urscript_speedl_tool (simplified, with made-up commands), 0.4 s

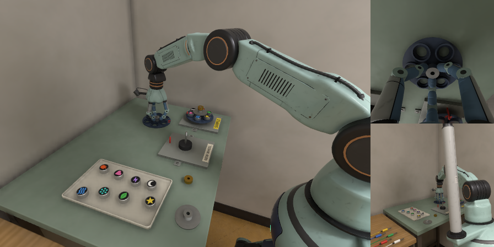R -107 434 774, 0 100 0, 56 0 83, 23, tips 0 -18 147, 17 10 147, -18 10 147. Base. Camera 456, 4 51 86, 100 -7 0

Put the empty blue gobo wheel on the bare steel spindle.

speedl(in_tool([-0.038, -0.016, -0.096, 0.00, 0.00, -0.67]), a=5)
rq_move(242)
set_thumb([0.000, 0.006, -0.002])
set_index([-0.008, -0.005, -0.005])
set_middle([0.007, -0.004, -0.005])
set_base([0.000, 0.000, 0.000])
